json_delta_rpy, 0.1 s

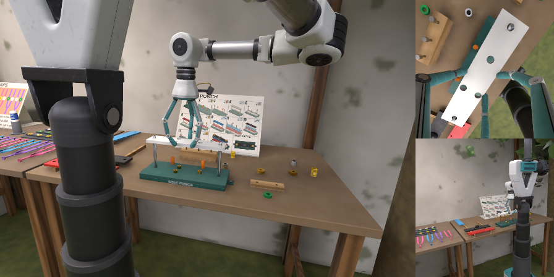R 310 -97 137, 0 0 -100, -100 -5 0, 64, tips 0 -47 199, 27 18 199, -30 18 199. Base. Camera -311 -327 351, 93 23 -29, 25 -97 4

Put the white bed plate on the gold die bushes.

{"arm": {"position": {"x": 0.2, "y": -0.4, "z": -11.5}, "grip": 0.28}}
